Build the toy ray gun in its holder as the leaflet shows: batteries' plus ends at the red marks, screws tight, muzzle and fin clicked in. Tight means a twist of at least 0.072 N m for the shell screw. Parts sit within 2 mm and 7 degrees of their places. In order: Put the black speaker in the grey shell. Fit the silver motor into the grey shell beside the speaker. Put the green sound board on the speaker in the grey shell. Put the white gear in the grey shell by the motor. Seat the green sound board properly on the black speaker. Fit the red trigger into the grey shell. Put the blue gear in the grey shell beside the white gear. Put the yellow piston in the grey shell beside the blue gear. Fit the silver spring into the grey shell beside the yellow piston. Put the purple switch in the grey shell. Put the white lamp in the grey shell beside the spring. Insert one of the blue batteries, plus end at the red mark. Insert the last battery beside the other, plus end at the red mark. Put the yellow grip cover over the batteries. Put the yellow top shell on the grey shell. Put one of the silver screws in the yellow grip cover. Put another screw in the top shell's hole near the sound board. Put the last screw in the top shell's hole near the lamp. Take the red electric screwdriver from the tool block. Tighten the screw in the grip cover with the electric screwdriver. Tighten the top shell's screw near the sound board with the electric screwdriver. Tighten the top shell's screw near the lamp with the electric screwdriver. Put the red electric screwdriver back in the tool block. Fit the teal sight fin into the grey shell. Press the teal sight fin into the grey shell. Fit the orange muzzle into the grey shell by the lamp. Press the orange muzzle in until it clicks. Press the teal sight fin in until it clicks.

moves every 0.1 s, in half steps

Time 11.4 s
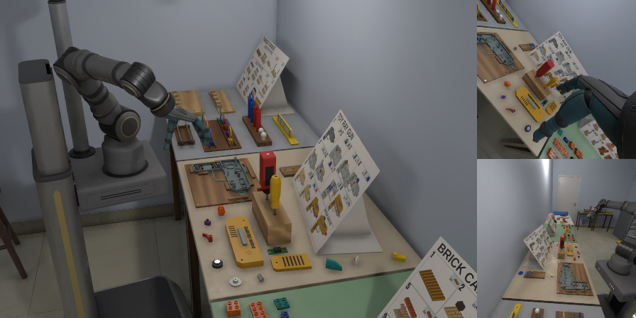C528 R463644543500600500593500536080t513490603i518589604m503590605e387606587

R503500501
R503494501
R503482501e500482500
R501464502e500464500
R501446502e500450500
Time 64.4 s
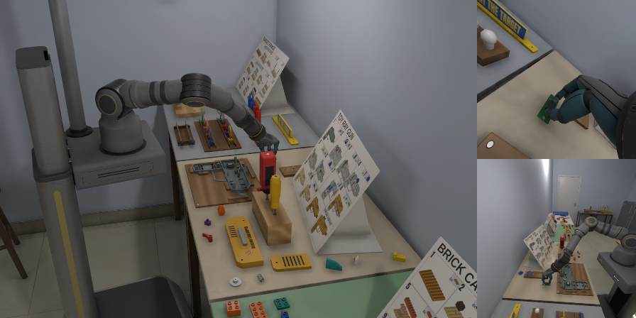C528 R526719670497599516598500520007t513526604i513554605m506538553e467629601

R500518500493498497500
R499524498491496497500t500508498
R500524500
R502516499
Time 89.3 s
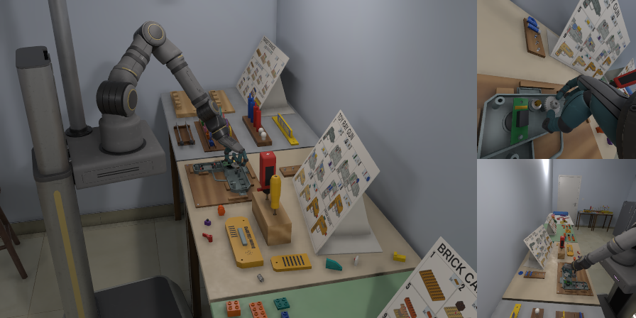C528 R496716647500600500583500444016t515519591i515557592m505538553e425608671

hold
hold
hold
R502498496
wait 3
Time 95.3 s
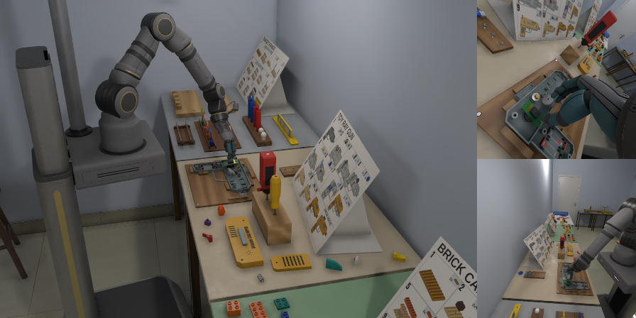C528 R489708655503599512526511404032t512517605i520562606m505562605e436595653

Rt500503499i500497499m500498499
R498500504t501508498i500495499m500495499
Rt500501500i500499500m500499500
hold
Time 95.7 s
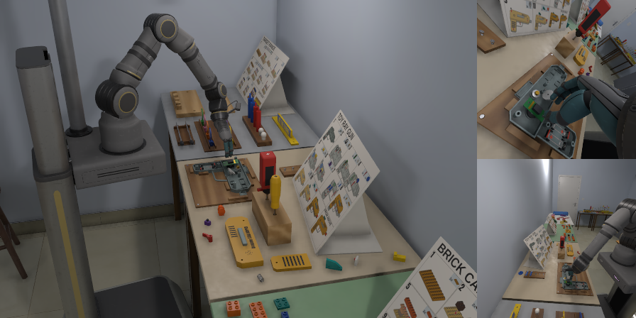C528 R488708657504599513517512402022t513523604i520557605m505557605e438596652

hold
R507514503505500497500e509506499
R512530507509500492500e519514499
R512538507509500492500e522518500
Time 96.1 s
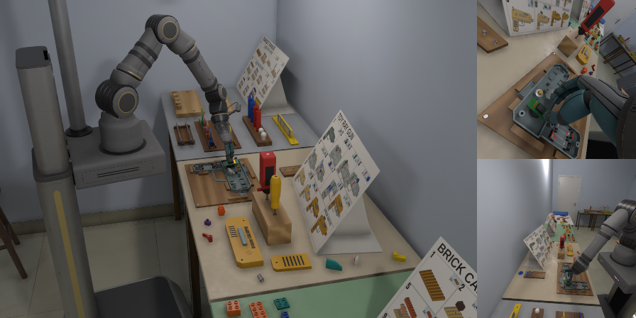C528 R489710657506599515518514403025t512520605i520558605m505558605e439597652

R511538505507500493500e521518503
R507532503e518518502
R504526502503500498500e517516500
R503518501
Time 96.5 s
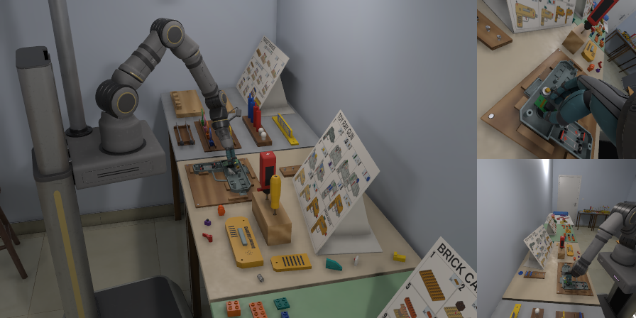C528 R490716659509598518518516403025t512520605i520558605m505558605e443600652

hold
hold
Rt500504500i500497500m500497500
R499500498t500506500i500495500m500495500
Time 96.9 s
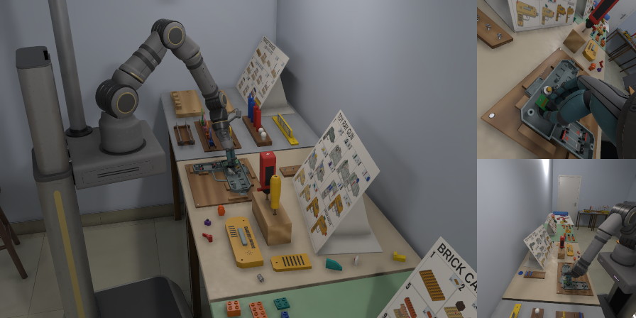C528 R491717659509598518518517403022t513522605i520557605m505557605e443601652

Ri500495500
Rt500506500i500494500m500495500
Rt500506500i500494500m500495500
Rt500505500i500494500m500495500
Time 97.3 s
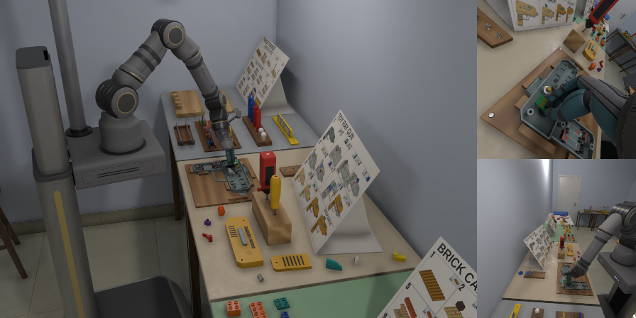C528 R490717658509598518518516403011t513527605i520551606m505551606e443601653

Rt500502500i500498500m500499500
Rt501506498i500497499m500498499
Rt501511496i499496498m500497498
Rt501514495i499494497m500495497
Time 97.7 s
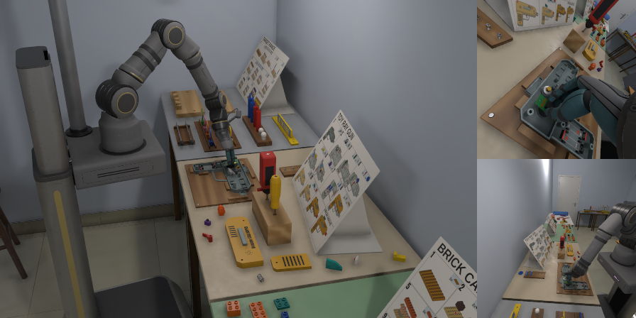C528 R490717659509598518518517403010t513528605i520550606m505551605e443601653

R502498499t501512496
R502494499498500501500t501512496i499493498m500494498
R503488501497500502500
R502488503487498506500
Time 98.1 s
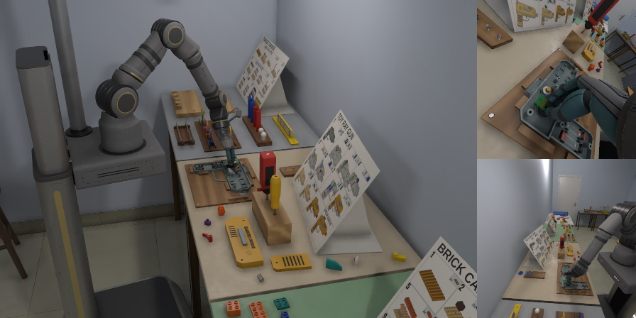C528 R491716659508598517518515403009t513528605i520550606m506551605e443600652

R503492505480496509500
R503496508473496513500
R503498508473496513500
R502500503481498511500
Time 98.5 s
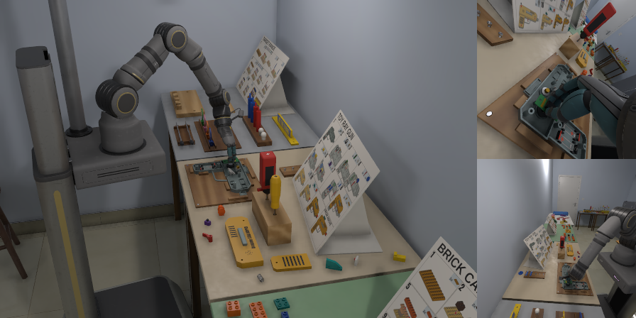C528 R491715659502600505519504402009t513528605i520550606m506551605e445604655

R501500502
hold
hold
hold
R500502500495502496500
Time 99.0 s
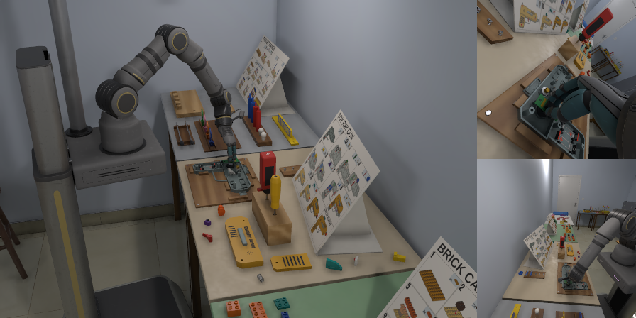C528 R491715659500600500520500402009t513528605i520550606m506551605e445606656

R500504500491504494500
R500506500
R500506500
R502506499499502498500
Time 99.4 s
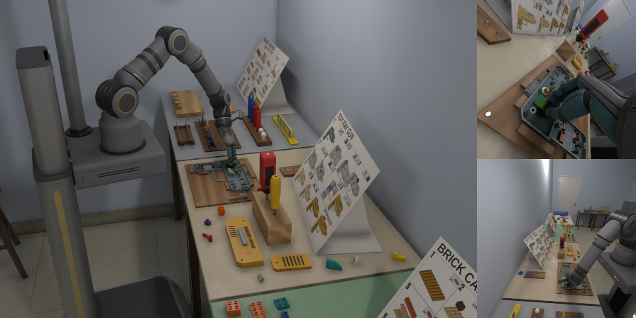C528 R491716660502600496518496402009t513528605i520550606m506551605e445608657

R502506499
hold
Rt503512496m499494497
hold
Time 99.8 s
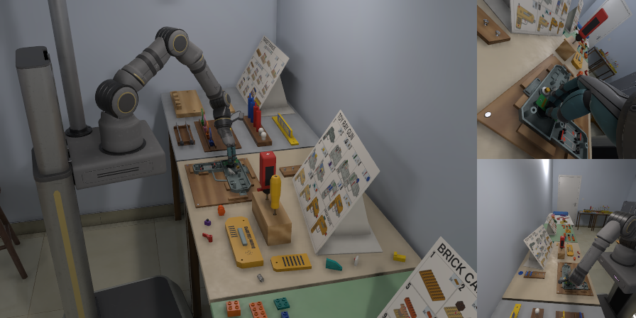C528 R491717659503600496517496402009t512528604i520550606m505551605e445608658

hold
R502502499
hold
hold
R503502498
hold
R503504498
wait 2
R502502499
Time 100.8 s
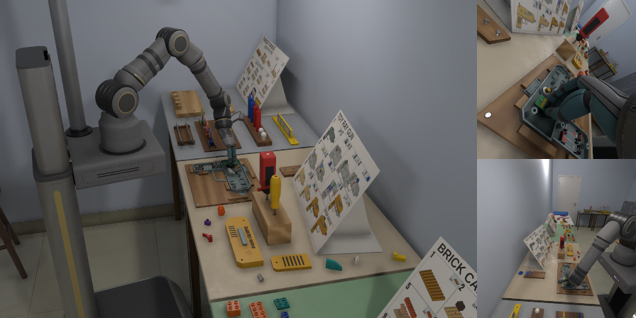C528 R491717659503600496517496402009t513528605i520550606m505550605e446609658

hold
hold
R500502500
R500504500t502509497i499495498m500496498
Rt501503499i500498499m500499499
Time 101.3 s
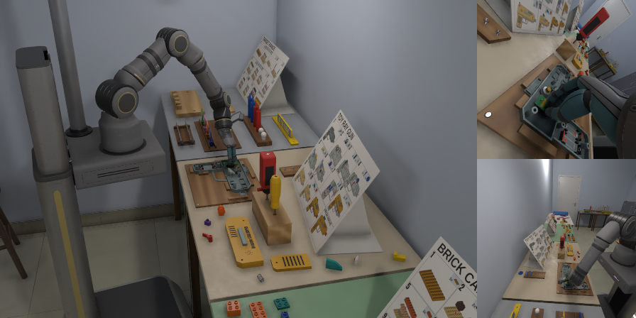C528 R491717659502600496517496402009t513528605i520550606m505550605e446609658

Rt500499500i500501500m500501500
Rt500499500i500502500m500501500
Rt500498500i500502500m500502500
Rt500498500i500503500m500503500
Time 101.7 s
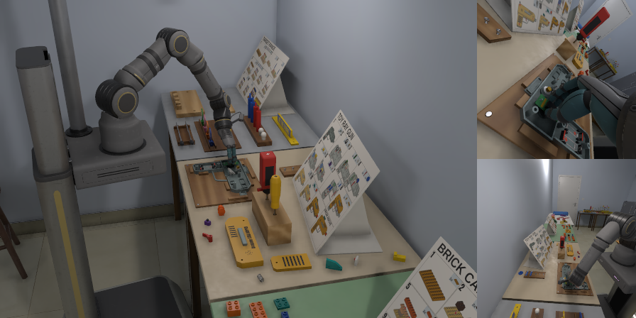C528 R491718659503600496517496402013t513526605i520552606m505552605e446609658

Rt500496500i500504500m500504500
Rt500497500i500504500m500502500
Ri500502500
hold
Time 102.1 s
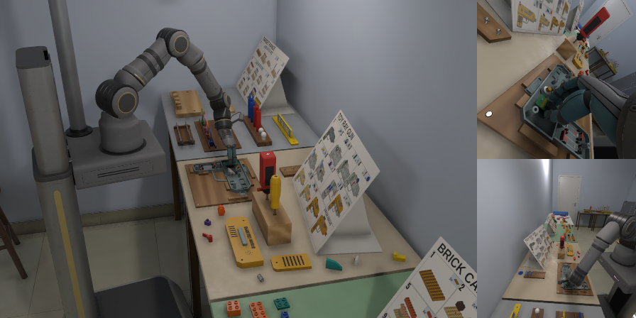C528 R491718659503600496517496402020t513523605i520556606m505555605e446609658

R502498499
R501484497
R499466498
R494456499
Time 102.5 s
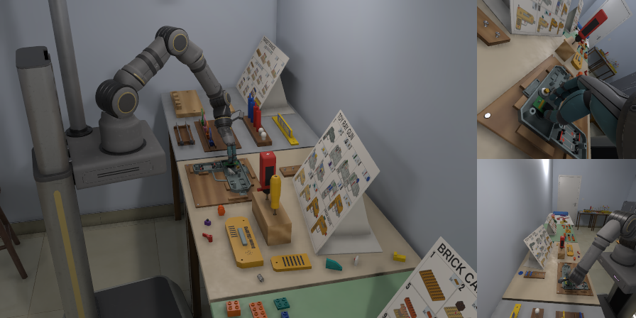C528 R491715659503600496517496402020t513523605i520556606m505555605e445607657

R490456500
R490470500
hold
hold
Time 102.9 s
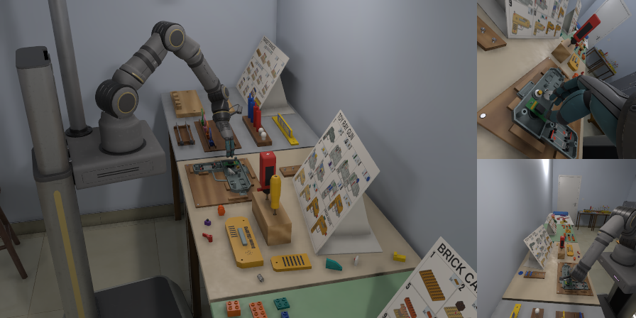C528 R489710659503600496517496402020t513523605i520556606m505555605e443603655

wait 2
Ri500501500
Rt500492502i499510502m499494497
Rt500481502i498522502m499483480
Rt500472499i495527499m500482466
Rt501474497i496523496m501488465
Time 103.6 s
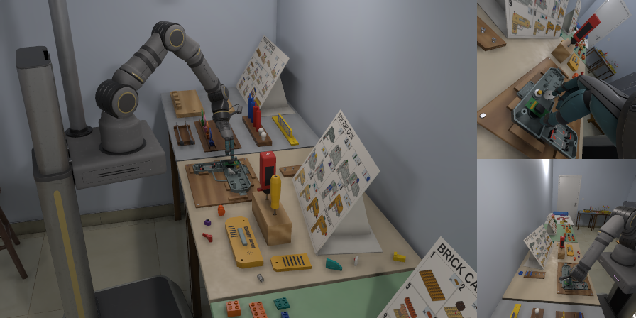C528 R489710660503600496517496402033t512511607i519571608m504543594e443603655

Ri495513496m501497477
Rt500491498
Rm500500496
Rm500500498
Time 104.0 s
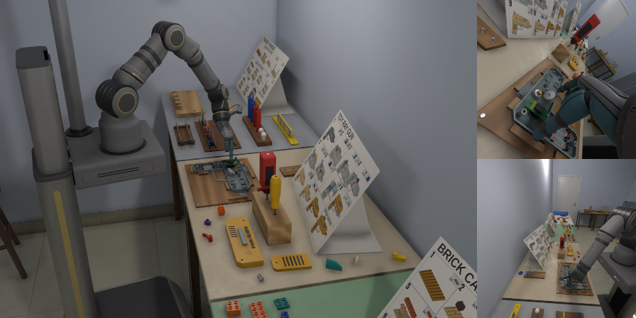C528 R489710659503600496517496402059t513490603i514586605m505536564e443603655

R497498492502500489500t500505501i499494500
R491498480506498469500t500511501i499488500e462476511
R483500468511498452500t500512501i499488500
R477502462515498439500t500513500i500489500
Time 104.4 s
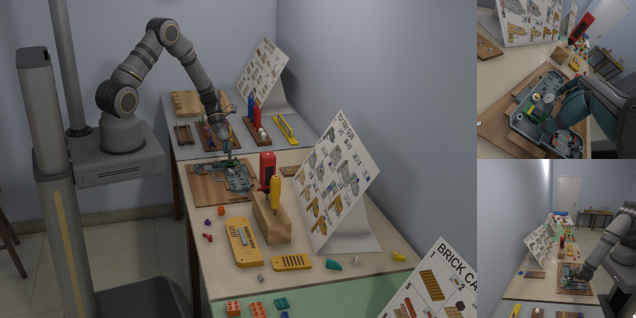C528 R488710656521598500517496402042t513500605i513575605m505536562e438600657

R475502459516498434500t500512500i500494500
R475502459517498433500t500505500i500494500
R474504457517498433500t500505500
R476504458517498433500t500499500i500499500e395560583
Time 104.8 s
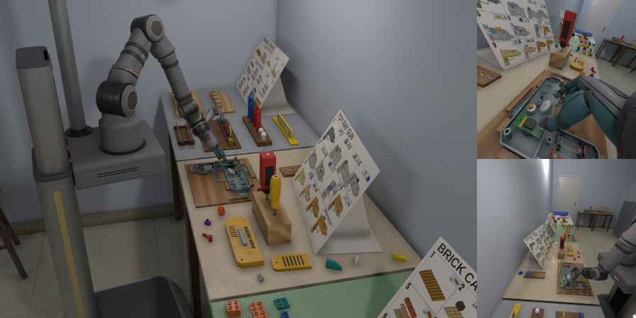C528 R485710650556583509518498402031t513509605i513568605m505536562e425600665

R478508460516498431500t500504500i500496500
R483510463516500431500t500501500i500499500
R487524470514500442500t500502500i500497500
R493542478t500501500i500501500
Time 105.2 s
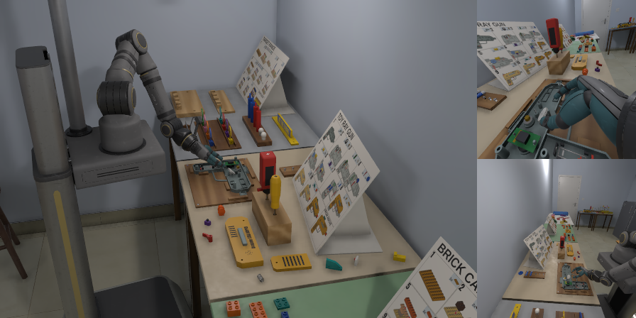C528 R483712644581557515518499402028t513510605i513566605m505536562e408616679

R495548486
R499534491t500501500
hold
R501504497500500500500
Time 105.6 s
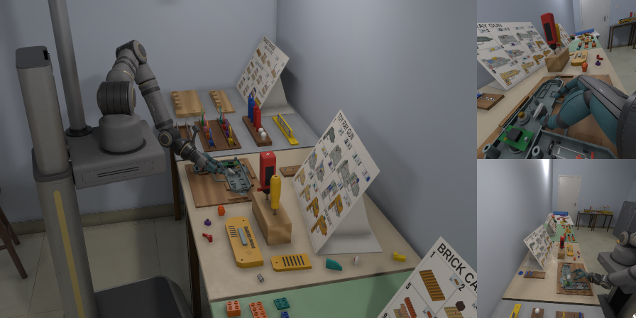C528 R482718643583553515518500402028t513511605i513567605m505536562e407626682

hold
hold
R516506502501484502500
R529510504501472504500
R537514504499468506500
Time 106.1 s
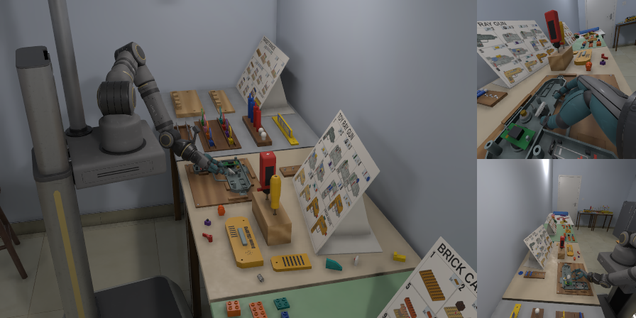C528 R484718644582554521525500403028t513511605i513567605m505536562e404629683

R534512504499474506500e482546505
R531512506498484504500
R526510507
R519506507
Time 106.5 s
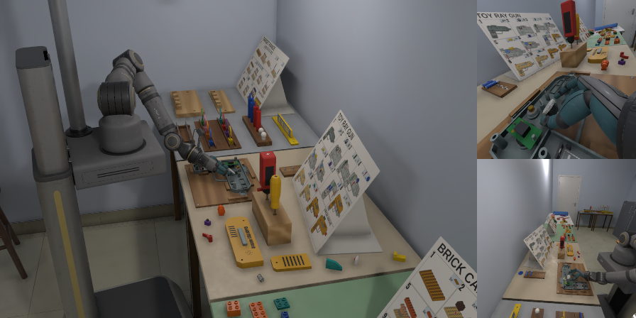C528 R489721645577556530536500407028t513511605i513567605m505536562e403635683

hold
R504500499
Rt500503500i500497500
Rt500505500i500495500
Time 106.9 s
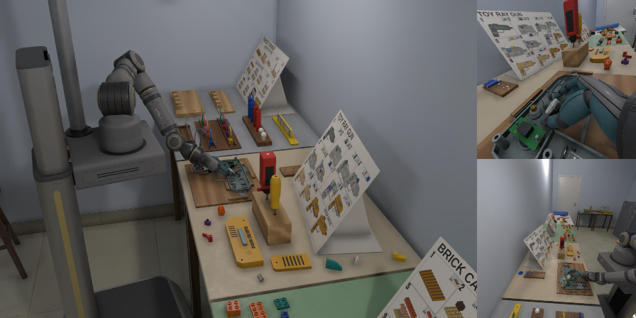C528 R490721646577556530536500407026t513512605i513566605m505536562e403636683

hold
Rt500505500i500495500
Rt500504500i500495500
Rt500504500i500495500
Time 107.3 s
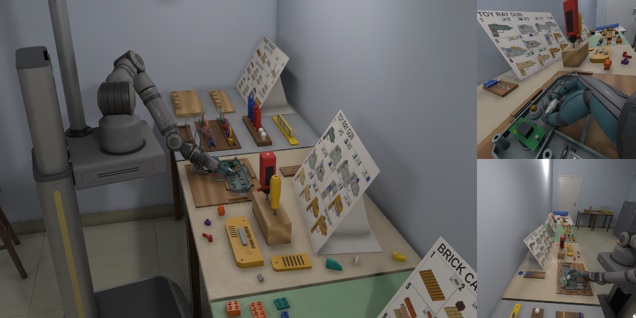C528 R490721646577556530536500407018t513517605i513560605m505536562e404636683

Rt500504500i500495500
Rt499500500i500499500
Rt500504499i501496499
Rt500508498i501492498m500500498
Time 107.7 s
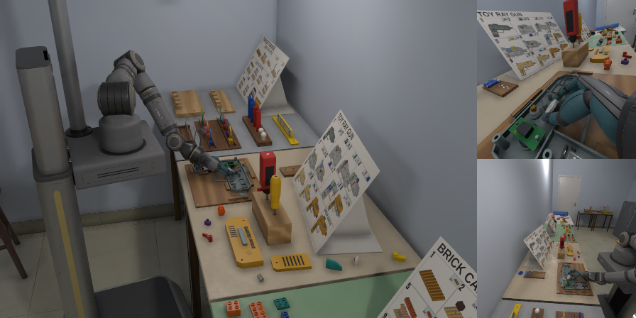C528 R490721646577556530536500407016t513518605i513558605m505536562e403636683

R502498499t501510498i501491498m500500497
R502486499t501510498i501491498
R502470499i501490498m500500497
R502460499m500500497
